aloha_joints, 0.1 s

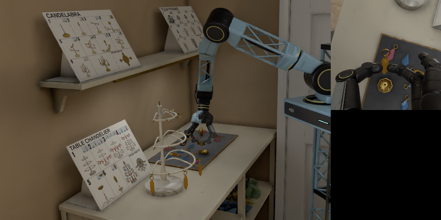R joints 22 58 -42 113 -104 -58 100, 470 -406 101, 24 28 -93, 82 -57 4, 9, tips 0 -20 158, 30 94 176, 0 12 161, -30 99 175. Torso joints 653. Base. Camera 1190 1319 788, -29 -92 -26, -95 31 -5
[0.379, 1.008, -0.727, 1.968, -1.821, -1.017, 1.749, 0.06, 0.000, -0.020, 0.158, 0.030, 0.094, 0.176, 0.000, 0.012, 0.161, -0.030, 0.099, 0.175, 0.653, 0.000, 0.000, 0.000]

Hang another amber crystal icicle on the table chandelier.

[0.366, 0.972, -0.664, 2.031, -1.665, -1.020, 1.861, 0.00, 0.000, -0.014, 0.155, 0.030, 0.095, 0.176, 0.000, 0.003, 0.156, -0.030, 0.098, 0.175, 0.653, 0.000, 0.000, 0.000]
